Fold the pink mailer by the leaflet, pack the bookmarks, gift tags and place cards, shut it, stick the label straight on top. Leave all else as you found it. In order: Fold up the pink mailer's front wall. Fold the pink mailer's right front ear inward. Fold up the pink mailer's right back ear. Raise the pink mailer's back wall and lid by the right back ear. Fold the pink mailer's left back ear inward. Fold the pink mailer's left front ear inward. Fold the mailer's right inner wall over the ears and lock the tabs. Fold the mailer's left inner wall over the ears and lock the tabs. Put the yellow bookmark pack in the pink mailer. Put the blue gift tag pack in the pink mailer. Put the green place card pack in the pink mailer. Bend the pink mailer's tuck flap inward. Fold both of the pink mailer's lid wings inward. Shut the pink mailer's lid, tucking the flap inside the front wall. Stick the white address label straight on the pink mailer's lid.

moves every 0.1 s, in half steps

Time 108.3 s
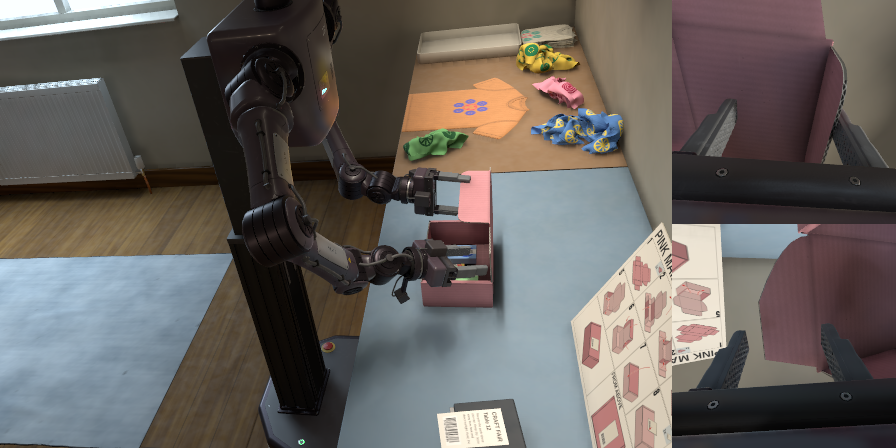C534 R542713512591531529470500595064e456635450 L548708568594506468506400499081e459674655

L518456498
L532438496502500500510e526500513
L530440498500500500500
L489462512496500503500
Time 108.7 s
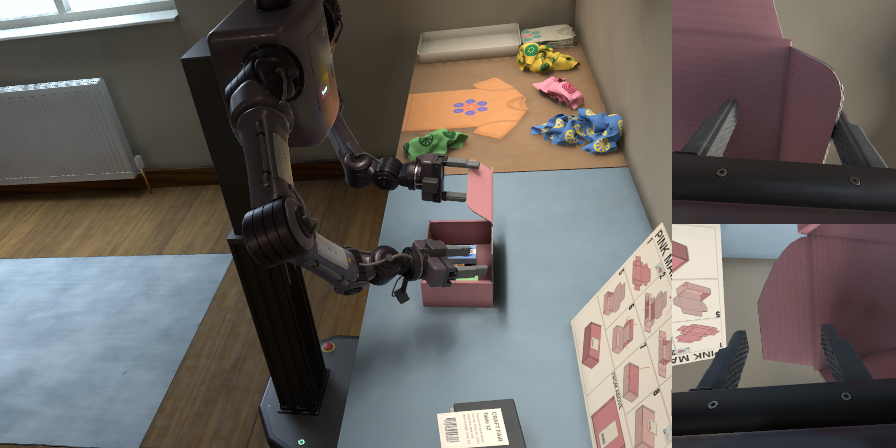C534 R542713512591531529470500595064e456635450 L554697567594507468507400498080e463674657

L447486527493500505497
L453506541474500518500
L486518544456500532484
L512526543449498539500
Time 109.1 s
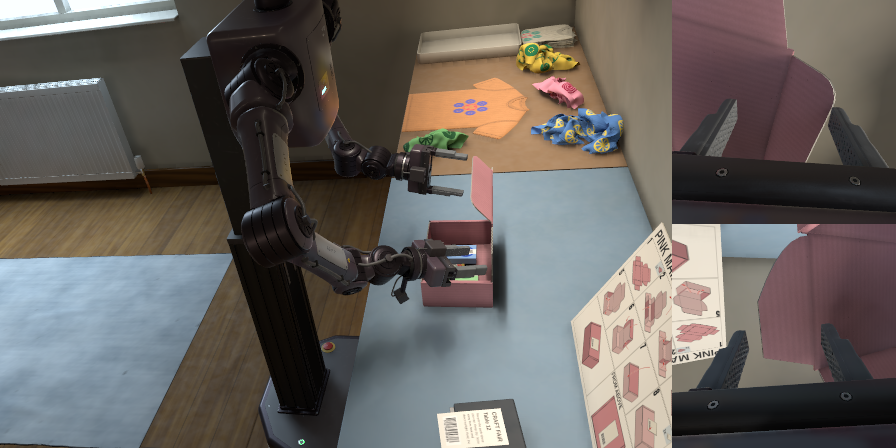C534 R542713512591531529470500595064e456635450 L547698574593514465521404516075e458669666

L522530539447498540497
L523528537447500540500
L521526537447500540500
L519526538445498540500
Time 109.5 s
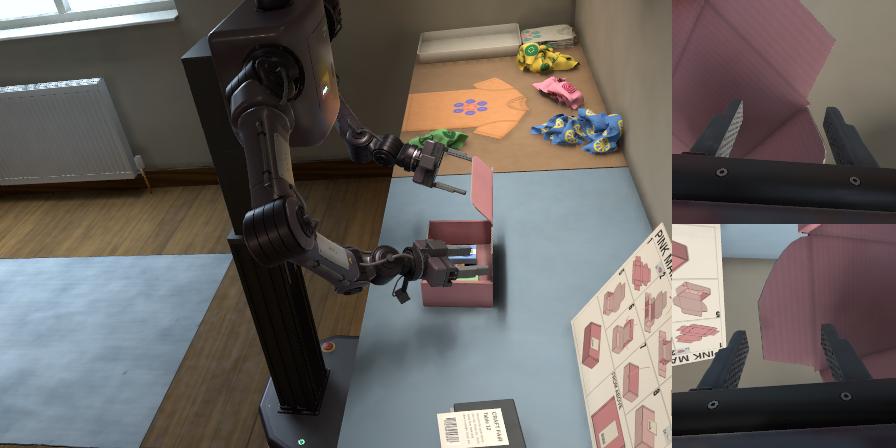C534 R543713512591531529470500595064e456635450 L552704583587526458547428551072e460662676

L519526536445498542495
L519524536447500542500
L521524535447500542500
L519524536447500540500
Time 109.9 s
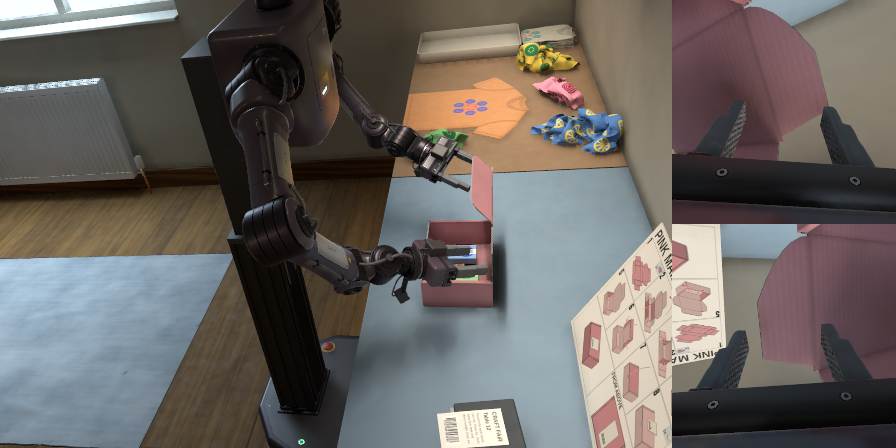C534 R542713513591531529470500595064e456635450 L557710590578532446562471573067e464655684

L517518532450500535500
L509510519471500522500
R498498500 L503502508491500509497
hold
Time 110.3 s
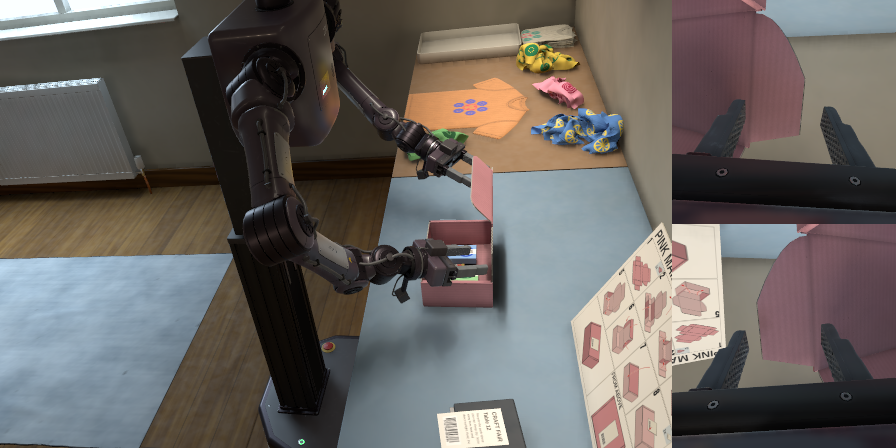C534 R543713513591531529470500595064e456635450 L560713595572532439565500576067e466652687

hold
hold
hold
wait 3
L498500498
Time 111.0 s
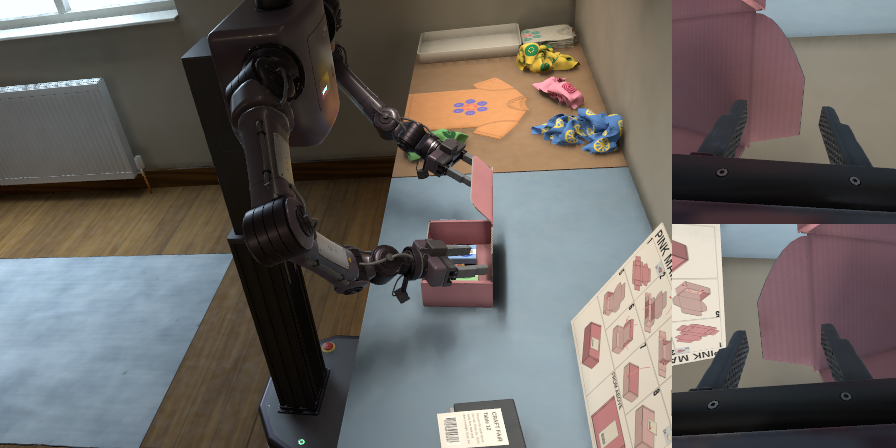C534 R543713513591531529470500595064e456635450 L560713595572532439565500576064e466652687

hold
hold
L498498500
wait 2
Re490504501
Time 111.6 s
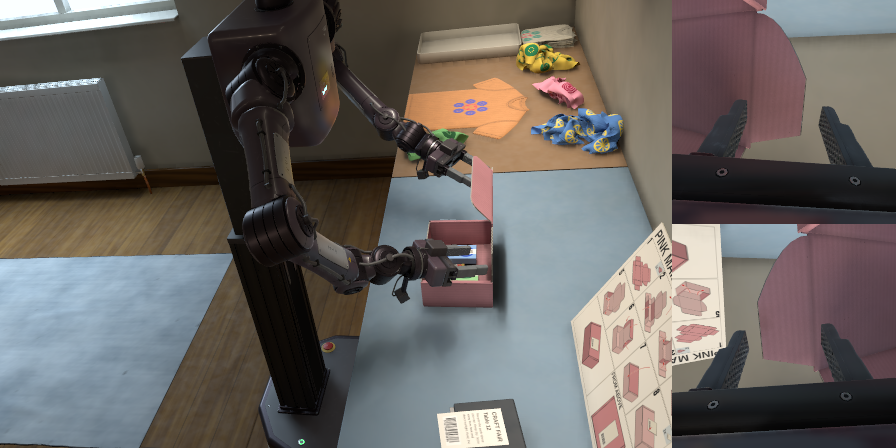C534 R543713513591531529470500595064e456635450 L560713594572532439565500576064e466652687

Re474510504
Re466512505
Re468512504
Re468512504
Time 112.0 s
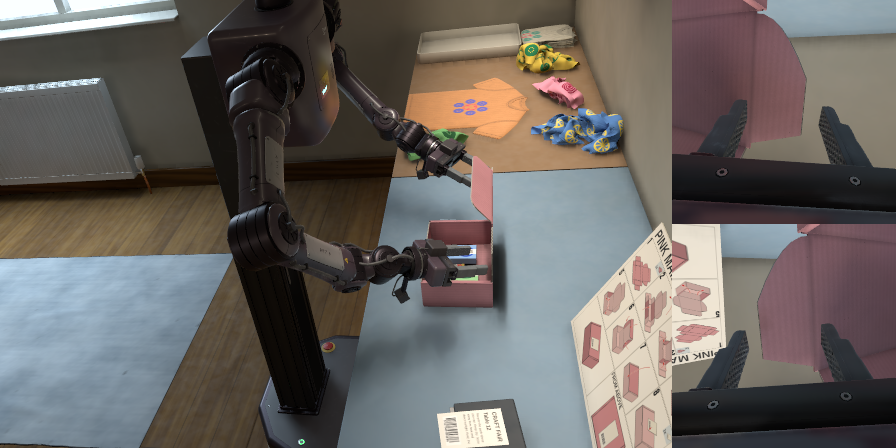C534 R542713513591531529470500595064e450637450 L559713594572532439565500576064e466652687

Re469512506
Re469512508
Re469514510
Re469514510
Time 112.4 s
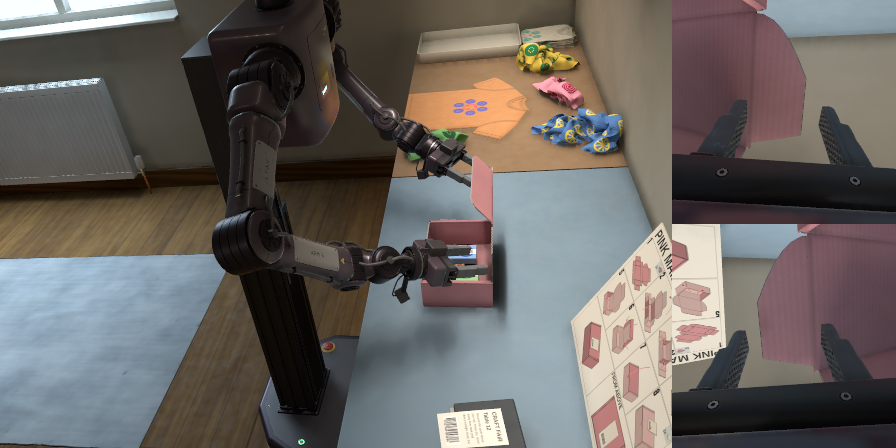C534 R543713513591531529470500595064e443640452 L560713594572532439565500576064e466652687

Re469514512
Re468516515
Re466516517
Re466516517
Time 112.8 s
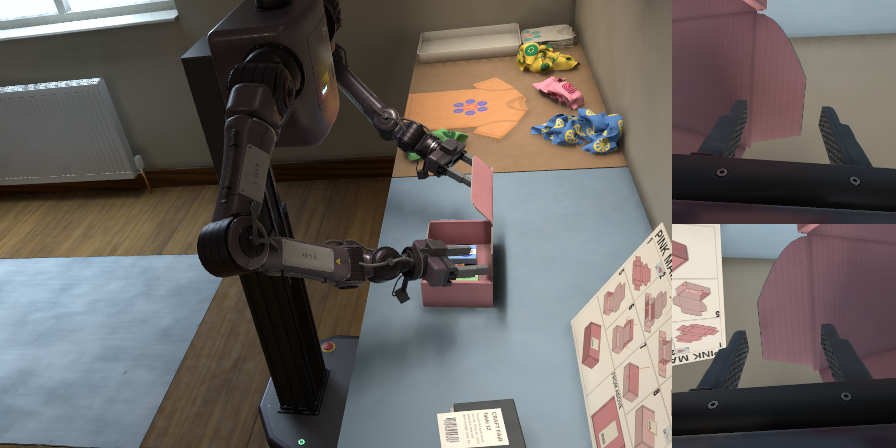C534 R542713513591531529470500595064e435643455 L560713594572532439565500576064e466652687

Re467518521
Re465520523
Re463522527
Re462522531
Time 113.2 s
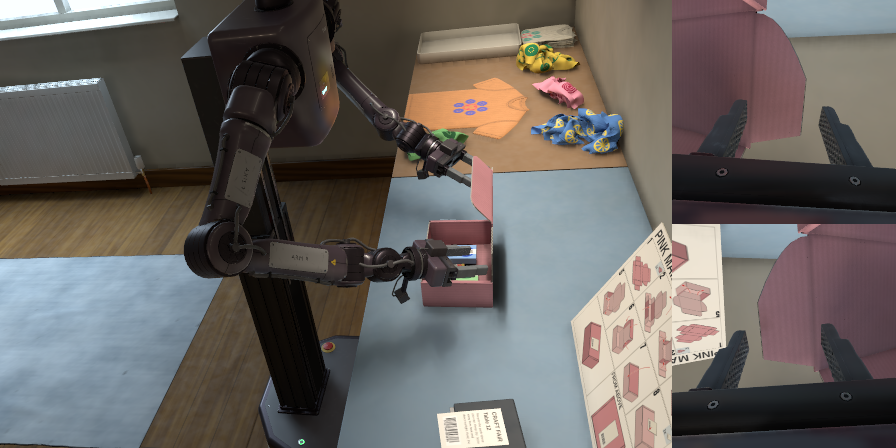C534 R542713513591531529470500595064e427647460 L560713594572532439565500576064e466652687

Re462522535
Re475518526
hold
hold
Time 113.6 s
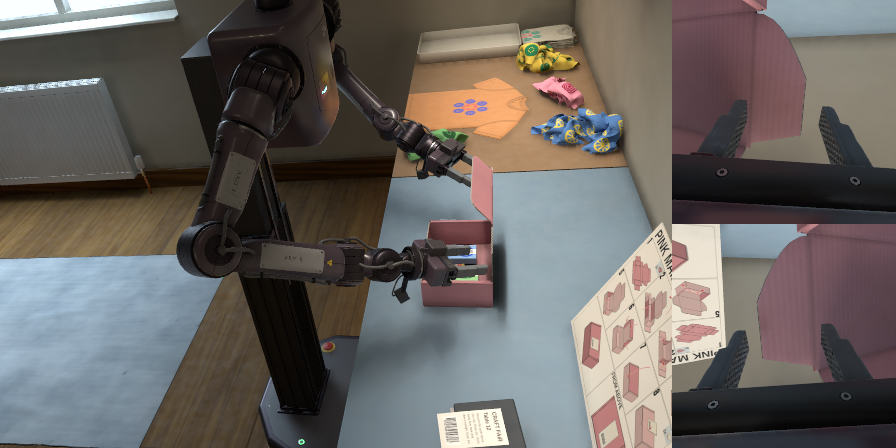C534 R542713513591531529470500595064e422651465 L559713595572532439565500576064e466652687

hold
hold
R519504507499500504500 L510504485500500502500
R539510517497500508500 L522510471503498504500
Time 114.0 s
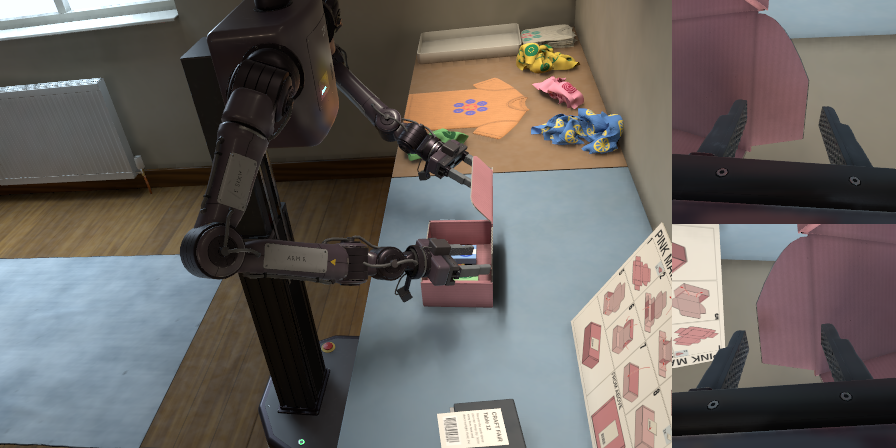C534 R545713514590533529470500595064e423652465 L561713592572533439564501576064e467653686

R543514520 L530514466
R537514521 L526516466
R529510518 L519510473
R518508512 L512506482
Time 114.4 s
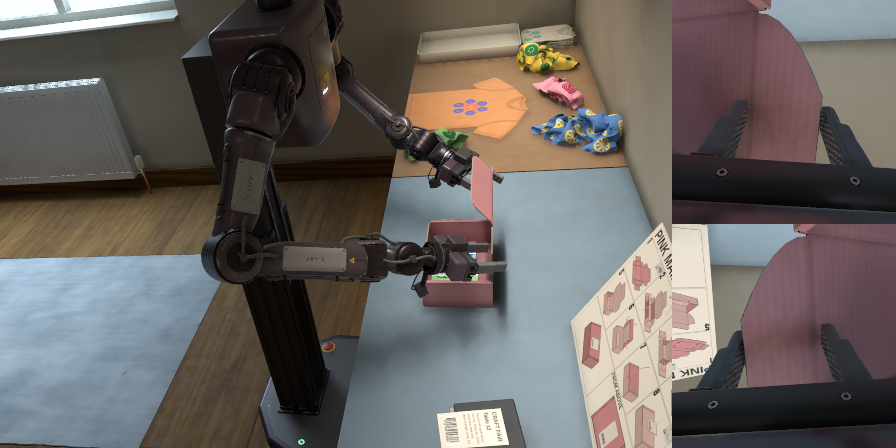C534 R554717518589535529470500595064e428659470 L567716586572534440564500577064e470660679

R507504509500502500500 L502504488
R501500510500506500500 L497502490500494500500
R497498508500514500500 L495500495500484500500e487514482
R493498511500522500500 L489498495500476500500
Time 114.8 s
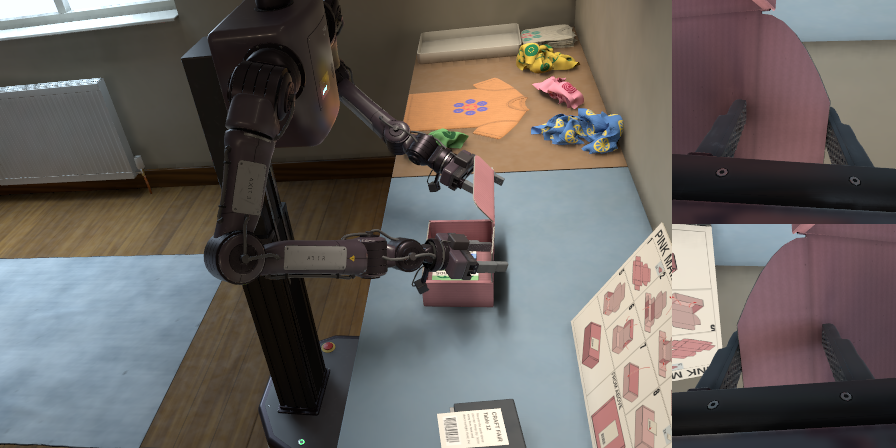C534 R554717518591535521478501597065e428662473 L567717585577534446557500582065e469663676

R489498512500530500500 L487498496500470500500
R487498512502534500500 L485498494500466500500
R486498514502532500500 L481498493500468500500
R482498519500530500500 L476498489498472500500
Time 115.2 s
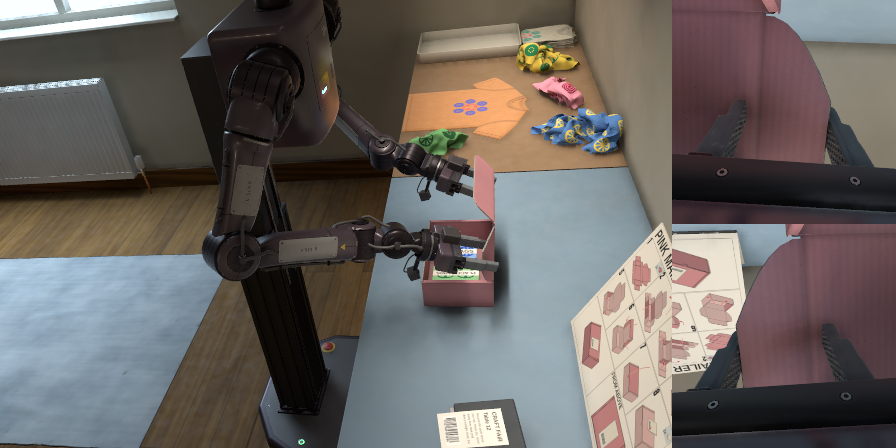C534 R552717519594535497503500600066e424668485 L564717585588534467535500594065e460669666

R479498523500526500500 L472498488498474500500
R477498525500522500460 L470498488500478500460
R469502526500516500460 L460502487500484500460
R460504530500510500460 L452504488500488500460
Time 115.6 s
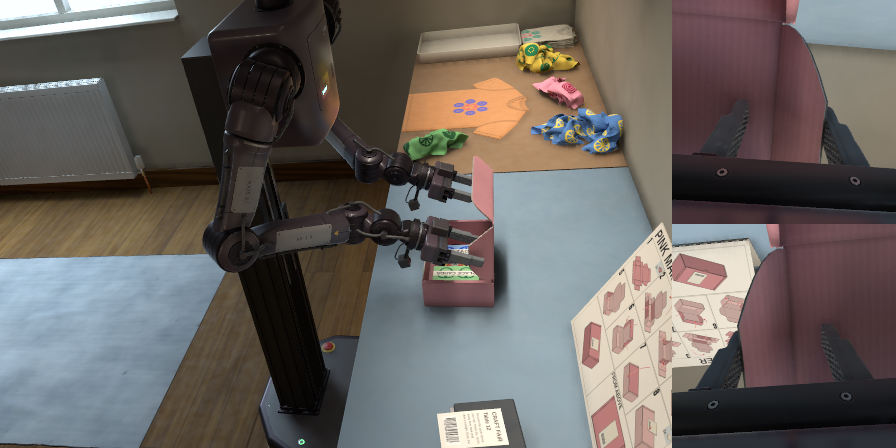C534 R546717524592535484517501598065e421672498 L557717582592534480521500598053e453673656

R467502523500506500500 L460502491500494500460
R481498511500502498460 L477498497500498500460
R491496505500500498460 L490498499500500500468
R492496503500500500466 L494498499
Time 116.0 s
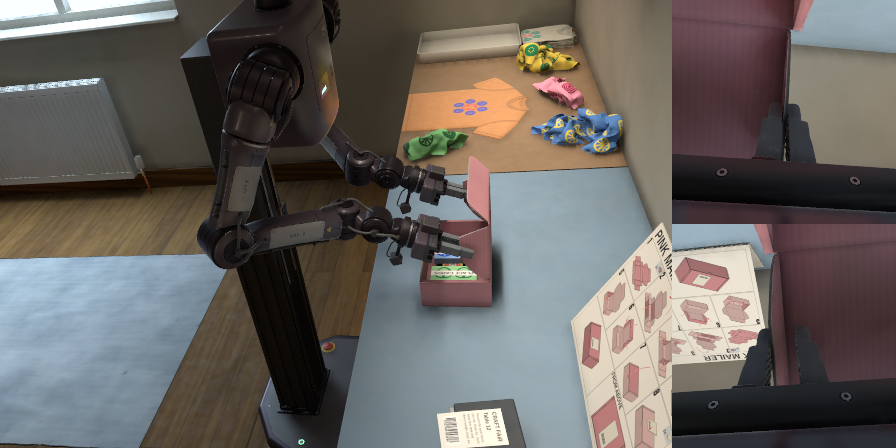C534 R542717527592534482519500598012e418671501 L553717582592534482519500598003e449672654

R492496503 L492496501
R492498501 L490496501
R492500503 L490498501
R490504503500500498500 L492502501500500498500
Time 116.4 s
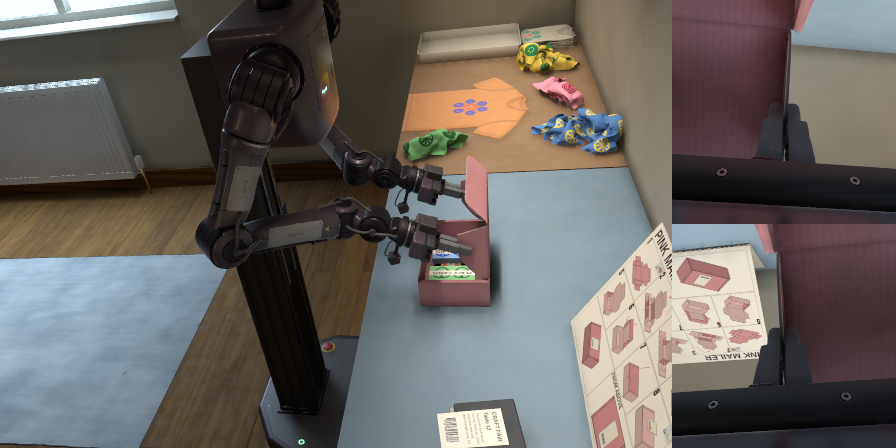C534 R541717527592534482519500598002e417671501 L552717582592534482519500598002e448672654

R486510504499500496500 L488508502499500496500
R482516504499500494500 L482514502497500494500
R476524505499500496500 L476524503499500496500
R473534506499500496500 L474532504499500496500
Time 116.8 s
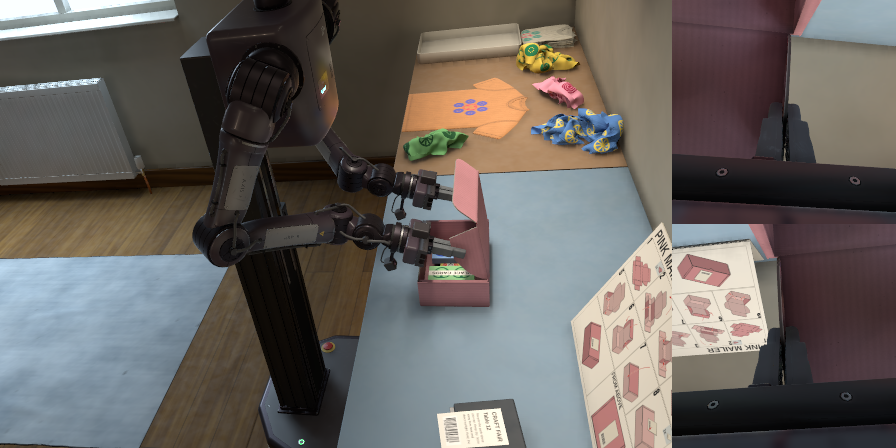C534 R537719528595527481519500598003e416670502 L548719583595527482519500598003e447671654

R475538506499500496500 L474538504499502496500
R478542505500500498500 L476542503500502498500
R482546504500500498500 L482546502500500498500
R486548504499498496500 L486546502499500496500
